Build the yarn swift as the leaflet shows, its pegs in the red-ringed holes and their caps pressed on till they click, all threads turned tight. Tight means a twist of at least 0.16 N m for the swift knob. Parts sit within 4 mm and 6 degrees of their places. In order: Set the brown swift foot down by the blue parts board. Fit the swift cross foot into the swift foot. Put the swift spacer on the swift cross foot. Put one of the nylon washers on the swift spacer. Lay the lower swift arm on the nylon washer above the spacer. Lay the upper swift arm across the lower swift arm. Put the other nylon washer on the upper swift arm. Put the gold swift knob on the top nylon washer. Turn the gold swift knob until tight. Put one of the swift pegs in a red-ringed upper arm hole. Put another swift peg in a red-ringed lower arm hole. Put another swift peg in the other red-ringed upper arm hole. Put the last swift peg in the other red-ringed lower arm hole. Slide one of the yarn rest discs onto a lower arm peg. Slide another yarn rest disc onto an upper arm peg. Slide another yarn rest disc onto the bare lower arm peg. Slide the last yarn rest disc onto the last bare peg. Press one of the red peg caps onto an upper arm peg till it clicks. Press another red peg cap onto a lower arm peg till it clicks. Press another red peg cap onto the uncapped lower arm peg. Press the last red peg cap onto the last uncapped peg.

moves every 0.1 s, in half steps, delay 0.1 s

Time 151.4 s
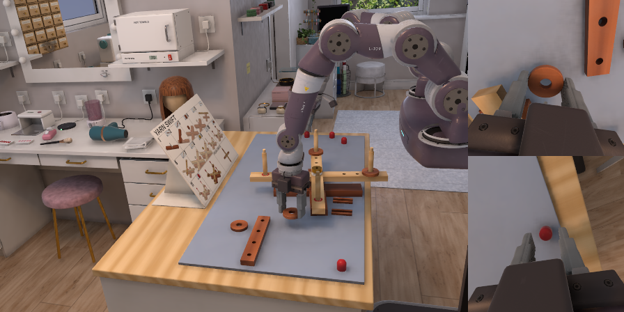C523 R565663688478597511543500590037e604553647 L529661518501600500418501558051e559544511

L513400500500502500500
L521400502499506498500
L531402505500508497500
L542408509500510497500
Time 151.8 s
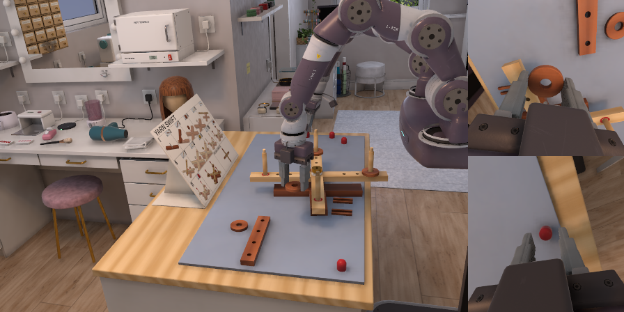C523 R565663688478597511543500590037e604553647 L532640519500600500420500560051e570527510

L553422511500512497500
L561440512500516497500
L558462512500514497500
L547484510499512498500
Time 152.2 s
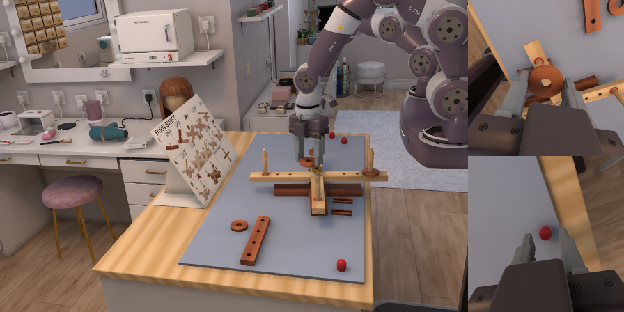C523 R565663688478597511543500590037e604553647 L544625522501600500426501568051e584515509

L531498505500508500500
hold
hold
L500498497
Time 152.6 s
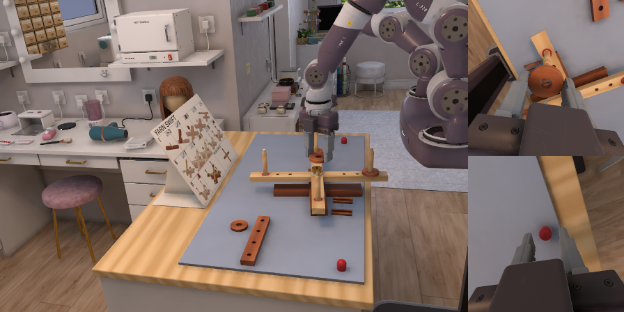C523 R565663688478597511543500590037e604553647 L549624523501600500429501571051e590512509

hold
L502506499
L502520499
L499532498
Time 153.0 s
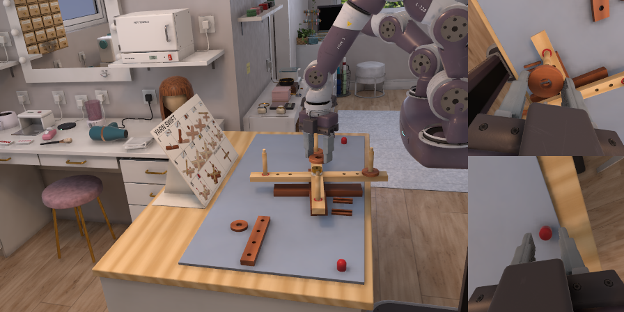C523 R565663688478597511543500590037e604553647 L549625523501600500429501571051e589513509

L499538498
L500536497
L500532497
L502532499
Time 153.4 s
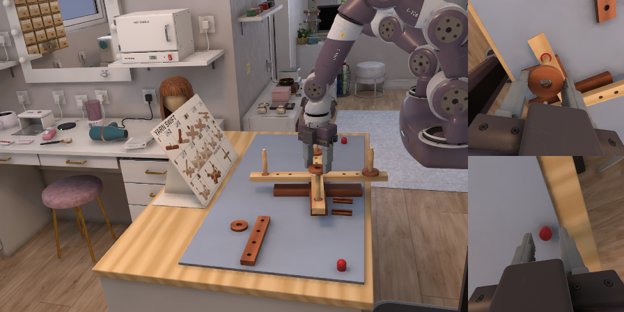C523 R564663688478597511543500590037e604553647 L548634523501600499429501571051e584517511

L502534499
L503544498
L500556497
L500560497
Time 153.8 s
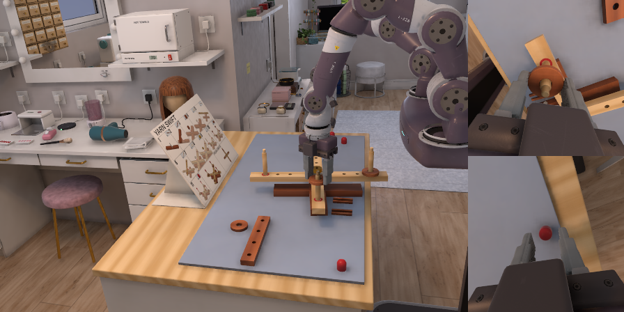C523 R565663688478597511543500590037e604553647 L548643523501600499429501571051e579522513

L503556498
L502542499
L502526499
L502514499
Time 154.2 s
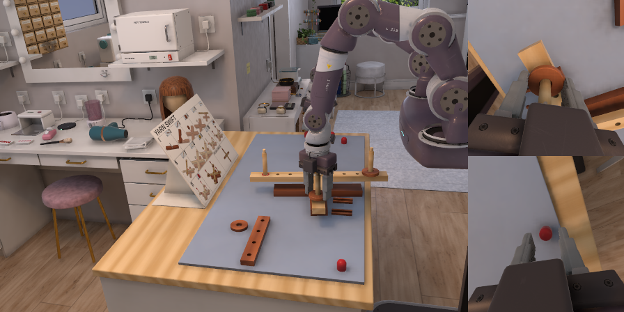C523 R564663688478597511543500590037e604553647 L548654523501600499429501571050e571531515

hold
hold
hold
hold
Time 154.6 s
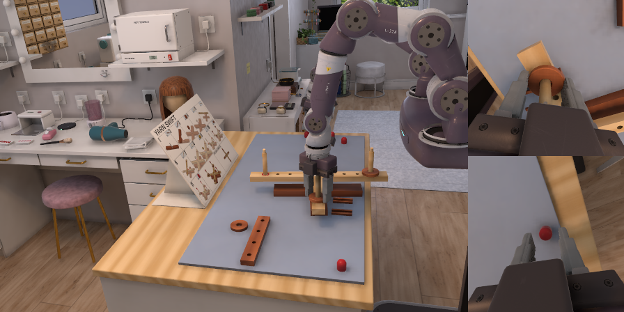C523 R565663688478597511543500590037e604553647 L548655523501600499429501571050e570532516

hold
L500498497500500500513
hold
hold
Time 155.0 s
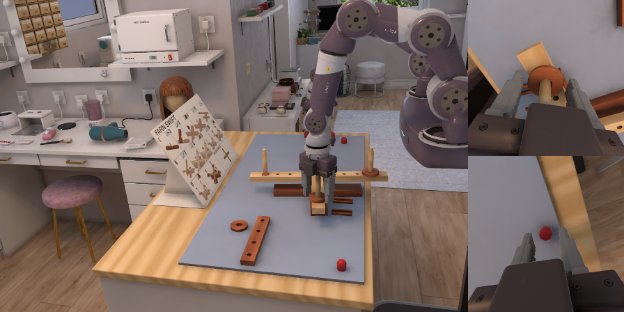C523 R565663688478597511543500590037e604553647 L548655523501600499429501571063e571532516

hold
L503496498
L503482498
L500462497
L496436498
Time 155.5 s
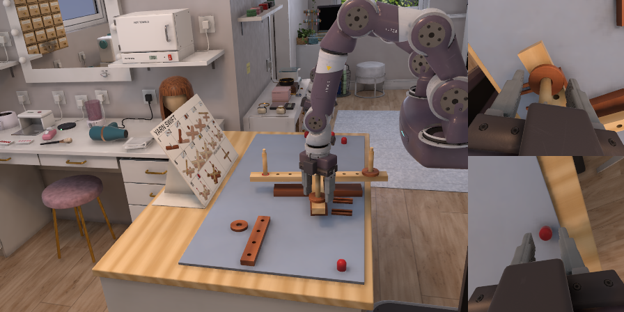C523 R565663688478597511543500590037e604553647 L549654523501600499429501571063e571531515

L493414498500502500503
L482404496500506500500
L466404495498510501500
L448426494497514502500
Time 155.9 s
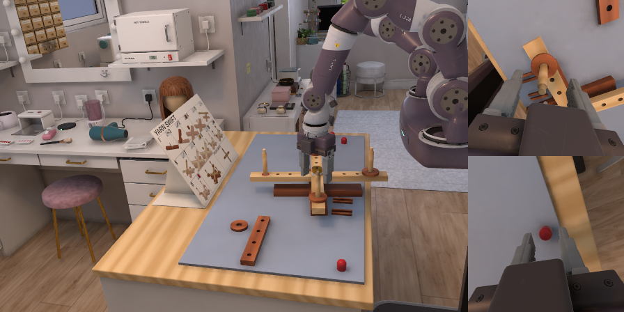C523 R565663688478597511543500590037e604553647 L546637523500600500431500572066e581519512

L434458494497516502500
L416496495497520502500
L405526493495524504500
L407548492495524506500
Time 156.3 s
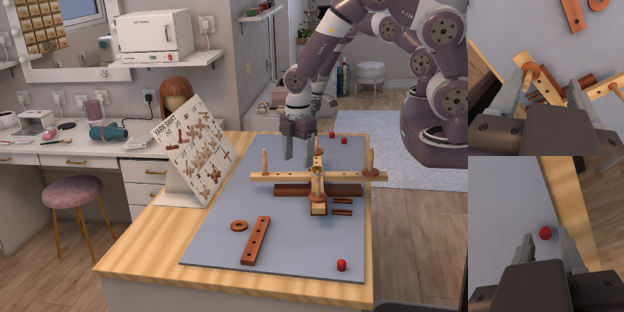C523 R565663688478597511543500590037e604553647 L532627522498600498440500580066e578519511

L414564494498524507500
L416574495498522507500
L421578494498520507500
L425584496499520508500
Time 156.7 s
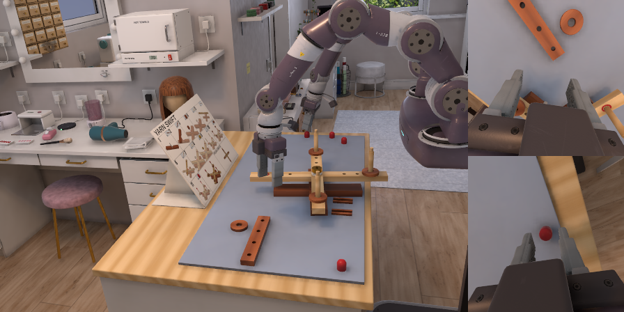C523 R565663688478597511543500590037e604553647 L512640522495600496455501589066e563533512

L429584495499520508500
L436582495499518508500
L444576494500514507500
L458558496499510506500
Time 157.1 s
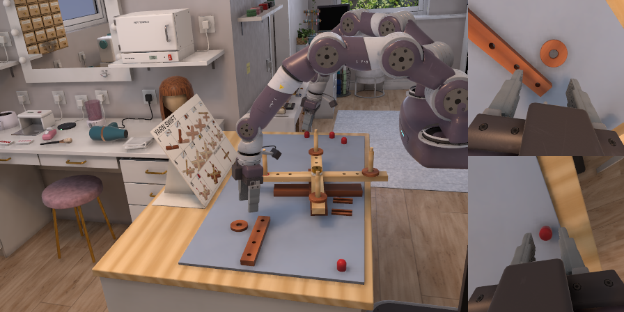C523 R564663688478597511543500590037e605553647 L497659521491599496469501595066e552553513

L473538497499508506500
L487518500
L497506500
hold
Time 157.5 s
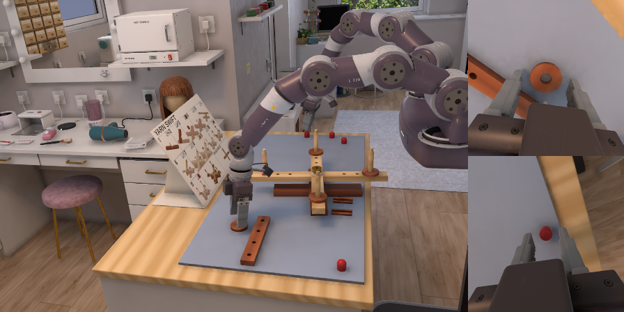C523 R564663688478597511543500590037e605553647 L490668521488599496474501597066e548564513

hold
L503510498
L506520498
L506522498
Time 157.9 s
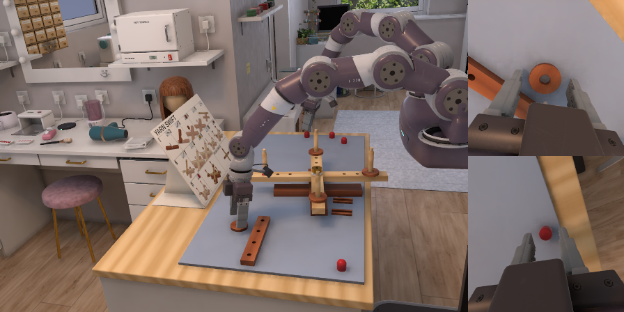C523 R565663688478597511543500590037e605553647 L490669521488599496474501597066e548565513

L504516499
L504508499
L502502499
hold
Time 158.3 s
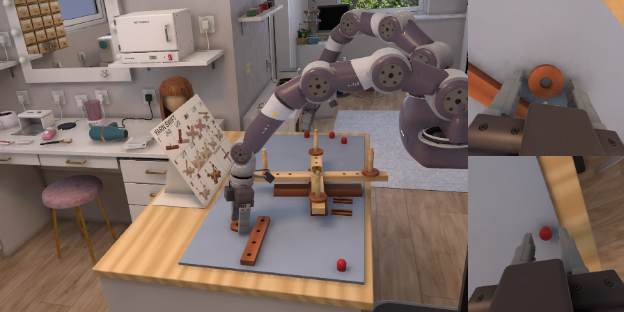C523 R565663688478597511543500590037e605553647 L491673521488599496474501597066e547568513

L502498499500500500460
L502498499500500500460
L502498499500500500460
L502498499500500500490
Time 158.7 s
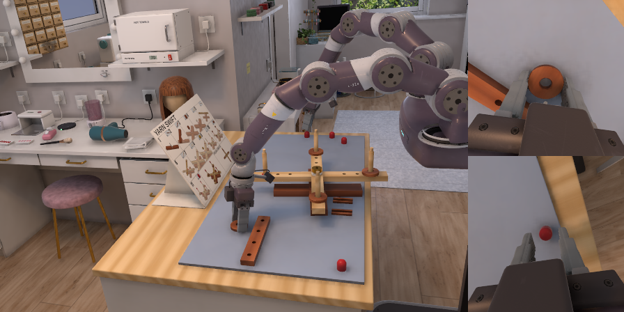C523 R565663688478597511543500590037e605553647 L490673521488599496474501597050e547568513

L502494499500502500490
L502482499500502500490
L505464504
L512444516502504499500
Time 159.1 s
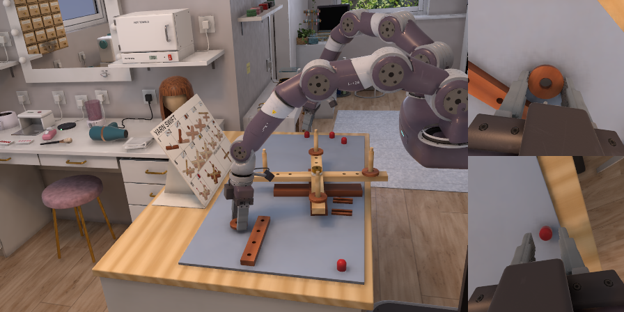C523 R564663688478597511543500590037e605553647 L490670521488599496475501597050e548567513

L518426531502510499500
L526418545500516500500
L530416557500518500500
L533420565500520497500
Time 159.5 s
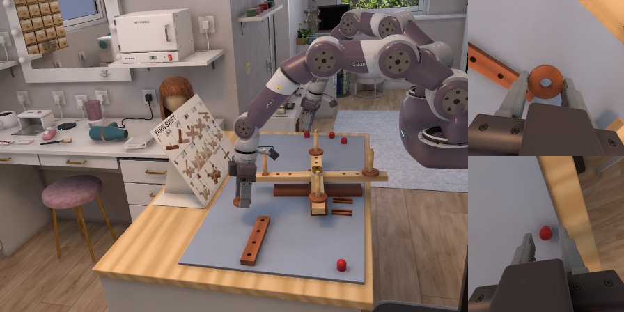C523 R565663688478597511543500590037e605553647 L495655530487599497484500599050e552554516

L535424568500522497500
L538428571502522499500
L540432575502524499500
L541436579500526497500
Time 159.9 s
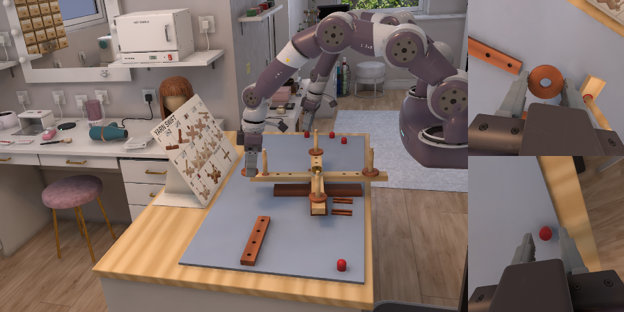C523 R565663688478597511543500590037e605553647 L502639545487599500500500600050e560541523

L542442581499526498500
L541452579500524500500
L537464574502522499500
L531480559502518499500
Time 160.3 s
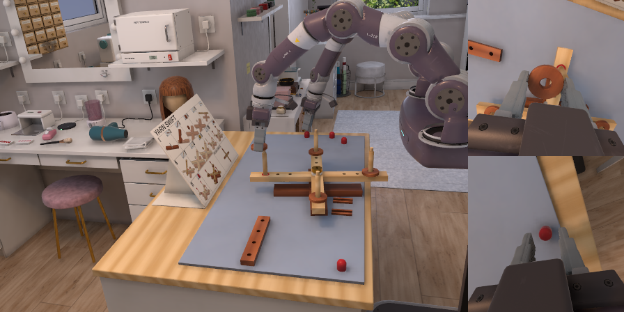C523 R565663689478597511543500590037e604553647 L511628562487599502518501598050e568534530

L521494539502514499500
L511498519
hold
hold
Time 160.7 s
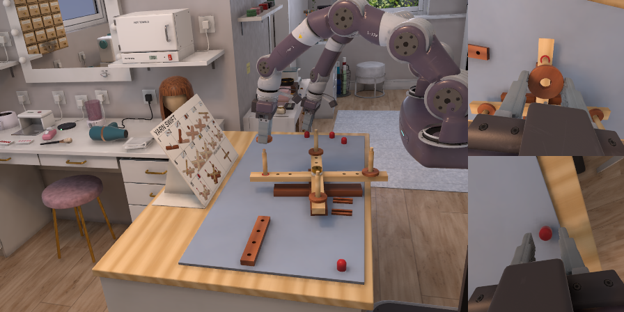C523 R565663688478597511543500590037e604553647 L515626570488599503526500597050e571533534

hold
R499510496 L499512498
R496522495 L498526497
R498532497 L498532497
R499534498 L499532498
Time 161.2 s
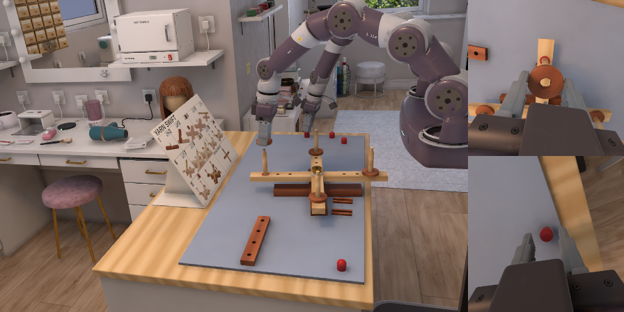C523 R564666688478597511543500590037e604555647 L514629570488599503526500597050e570535534

R502528496 L500530497
R503518498 L502528496
R502506499 L502532496
L502540499
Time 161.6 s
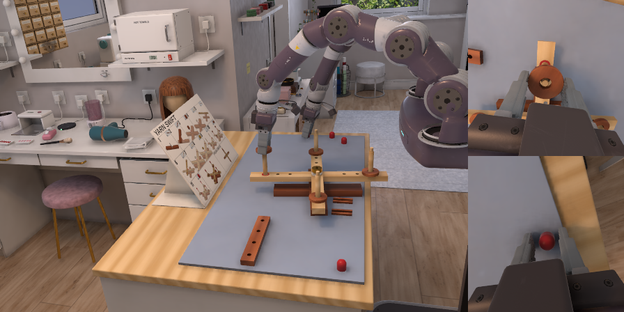C523 R564672688478597511543500590037e603560649 L514636570488599503526500597050e568539536

L502552499
L500560497
L502554496
L503544498
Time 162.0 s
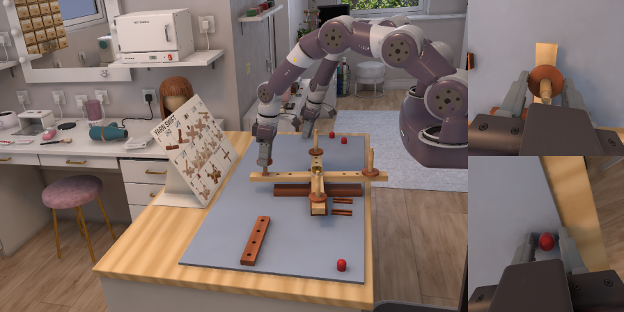C523 R564673688478597511543500590037e603561649 L514647570488599503526500597050e565546538

L502530499
L500518497
L500508497
hold
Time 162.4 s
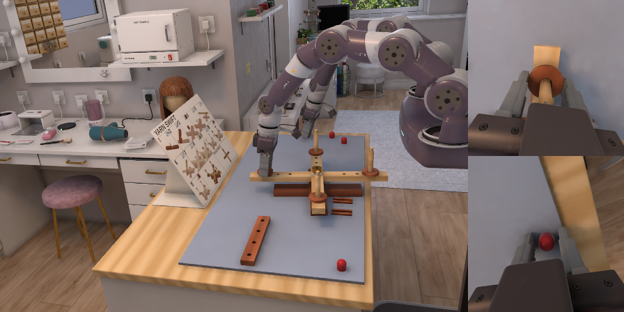C523 R564673688478597511543500590037e603561649 L514655570488599503526500597050e563551539

hold
hold
hold
R502498496500500500463 L503498498500500500513
hold
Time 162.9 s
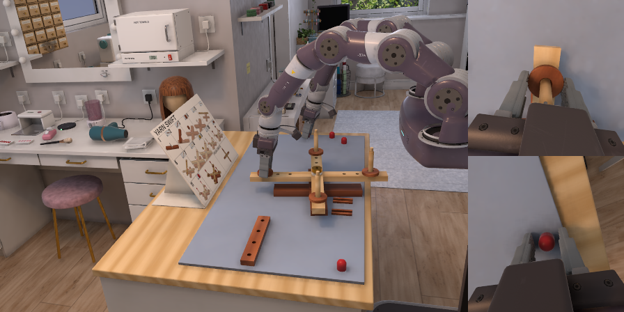C523 R564673688478597511543500590032e603561649 L514656570488599503526500597050e563551539

hold
hold
R500494497 L500496497
R500484493 L500482497
R495470484 L500462497
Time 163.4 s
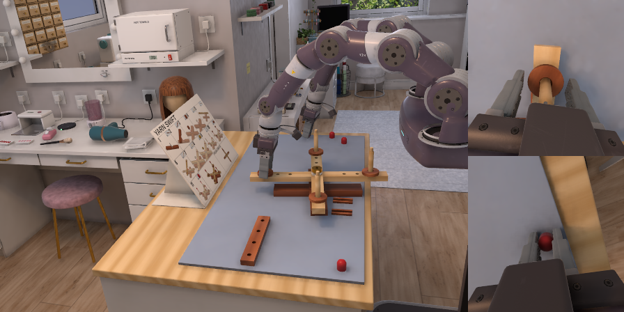C523 R564673688478597511543500590021e603561648 L514655570488599503526500597063e563551539

R486458461500498500500 L503436498
R475452436 L502416496
R467452418500496500500 L502410496
R460452405 L502414496
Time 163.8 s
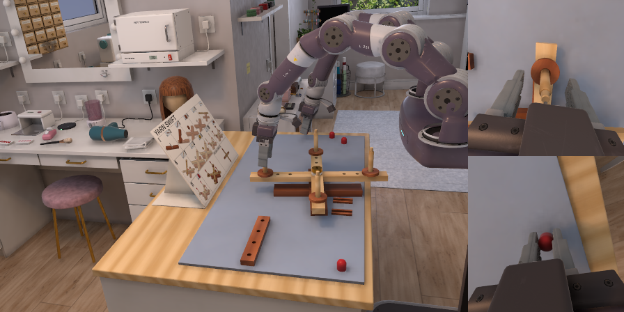C523 R561665680478597511543499590021e601552643 L514643570488599503526500597063e566543537

R459454401498496501500 L502434493
R459458401498494501500 L505454486499500498474
R458460402 L513472468
R456460400497496500500 L523484443500500497500
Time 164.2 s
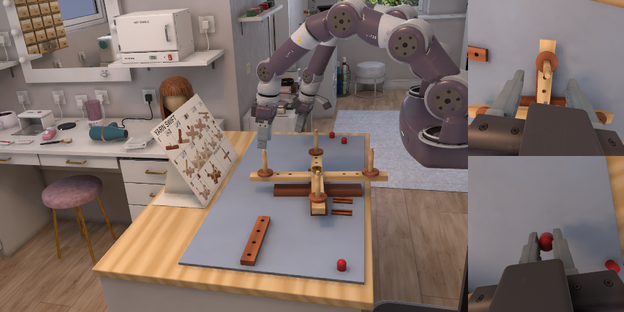C523 R552655660477597511540499592021e596541630 L514629569488599503526500597055e570534534

R457462398497494500500 L531498420499500496500
R458462396 L536508404
R457464398500496500500 L538514397498500497500
R457464398500496500500 L540518396498500494500
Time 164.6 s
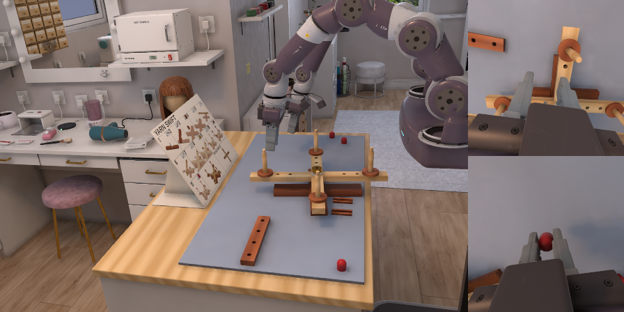C523 R543647639477597510537500593021e592534616 L520628553490599503526500597037e573527525

R457466398498496501500 L540522399498500494500
R457468398498494501500 L538526400
R458468399 L538528400498500497500
R458468399498496501500 L540530399496500495500
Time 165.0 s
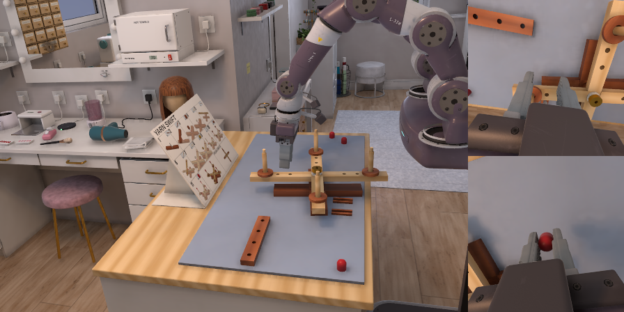C523 R533640617477597509534499594021e590530602 L528633531492600503526499596037e576522514

R457468398498494501500 L539532401496500495500
R457470398497494500500 L538534403496500495500
R455472399 L538538403
R458474399498496501500 L538540403498500497500
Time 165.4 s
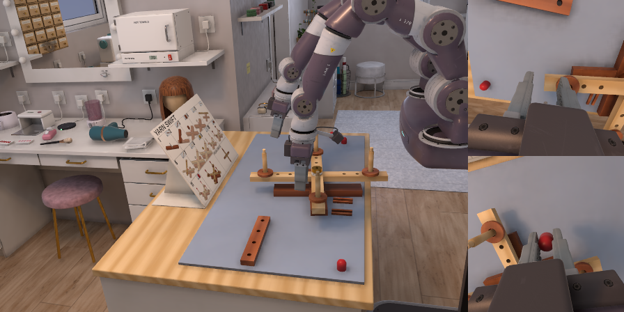C523 R523634595477597508531499595021e588530590 L536640509496600502526499596037e575523504

R460474405498496501500 L536542404498500497500
R464478415498496501500 L537544405496500495500
R474486435498496501500 L538548407
R484490457 L535550409496500498500
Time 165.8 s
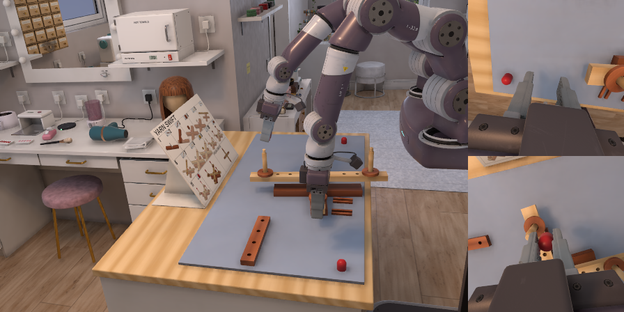C523 R514629575477597508528499596021e585533580 L543649489499600502526499596037e572528491

R493494480 L534550418496500498500
L529548429498500497500
L524540448
L515528467
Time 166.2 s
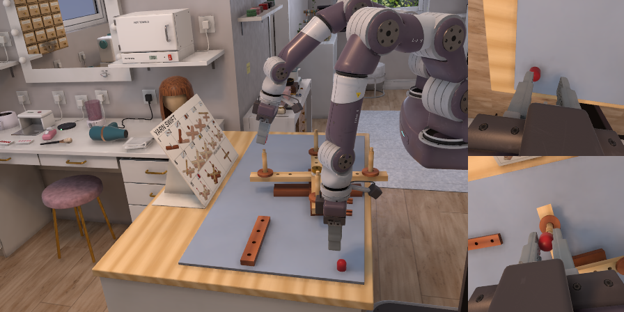C523 R512627569476597507527500596021e584535577 L550660471501600501526499596037e569536478

R503498500 L507512482497500500500
L504502495497500500500
hold
hold
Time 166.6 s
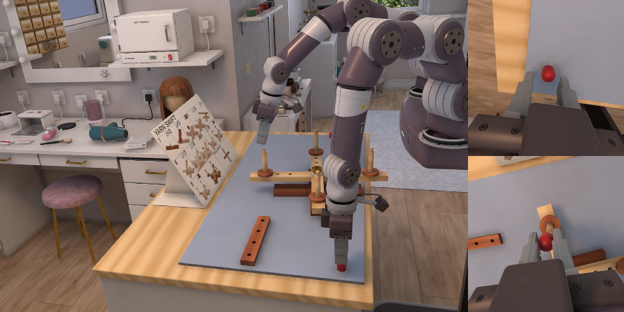C523 R512627569476597507527500596021e584535577 L552664466502600501526499596037e569539474

hold
hold
R502498503
R504500505 L502498503
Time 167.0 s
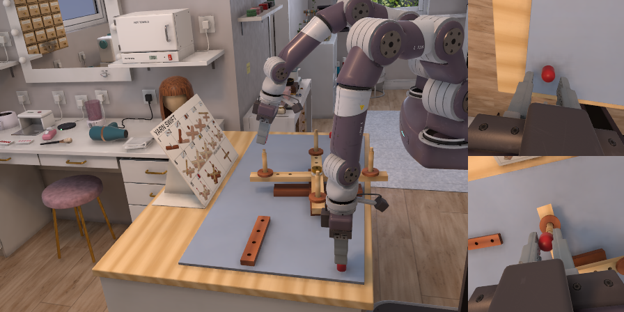C523 R512627569476597507527500596021e584535577 L552664466501600500526500596037e569539474

hold
R502498503
hold
hold
R504510502 L502508503
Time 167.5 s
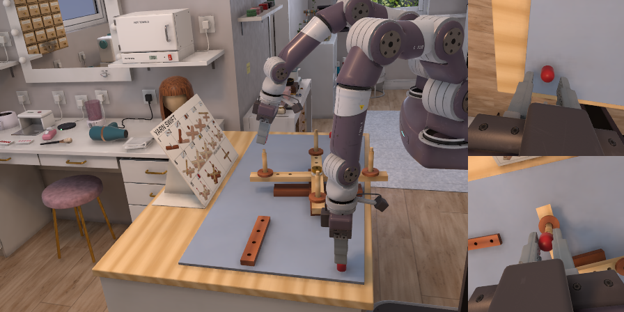C523 R512628569476597507527500596021e584535577 L552664466501600500526500596037e569539474

R507524502 L505522506
R505530504 L504532505
R504528502 L502534503
R503520500 L501526502
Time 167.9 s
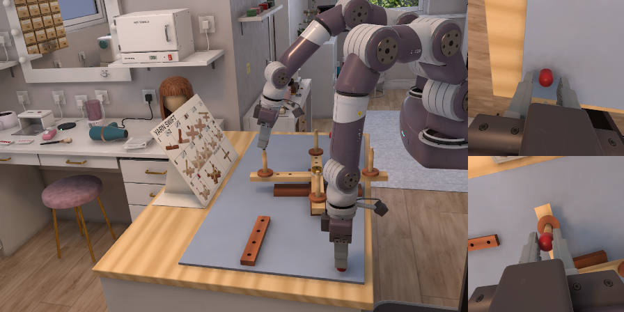C523 R512632569476597507527500596021e583537577 L552669467502600500526499596037e567543474

R503516500 L501516502
R501520502 L503508500
R498524504
R495522504
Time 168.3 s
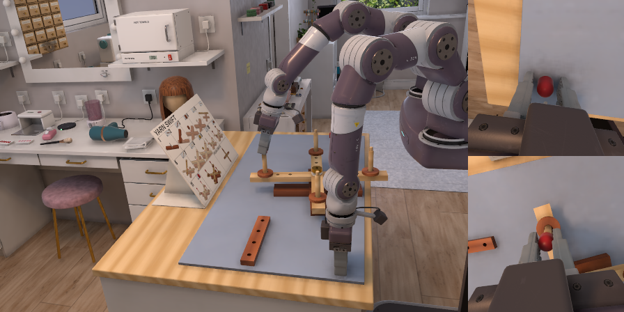C523 R512637569476597507527500596021e581540577 L552673467502600500526499596037e565547473

R497520502
R501518502
R504520502
R504520502
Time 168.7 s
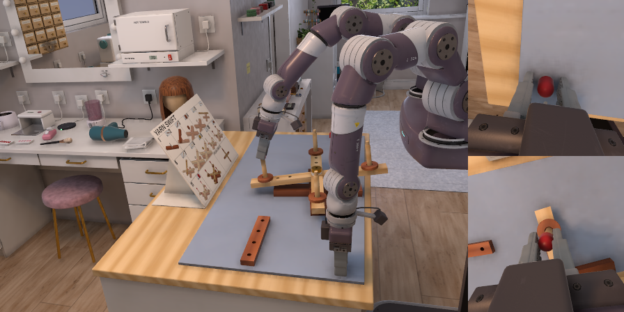C523 R511641569476597507527500596021e579543576 L552673467501600500526500596037e565547473

R505522504
hold
R507516502
R509504498500498497500
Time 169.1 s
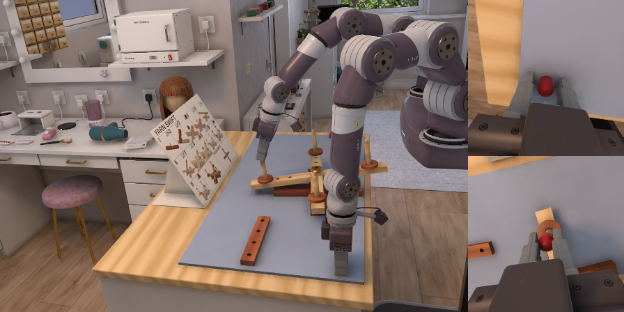C523 R511642569475597507527501596021e579544576 L552673467501600500526500596037e565548473

R511488494500496497500
R512478493499494498500
R510472493500494500500
R506478495500496500500
